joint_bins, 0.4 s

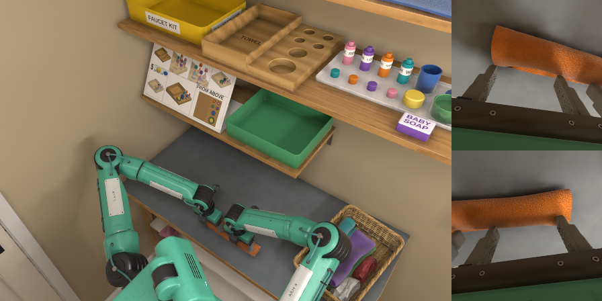R joints 118 3 -114 107 -74 63 -87, 461 83 41, 11 0 -99, 4 -100 0, 85. L joints 121 53 -123 131 -88 71 -105, 458 232 41, 12 0 -99, 4 -100 1, 85. Torso joints 491. Base. Camera -167 -389 1362, 54 45 -71, 61 -79 -4

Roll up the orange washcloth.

128 128 128 128 128 128 128 196 129 132 128 128 130 128 129 196 128 128 128 128
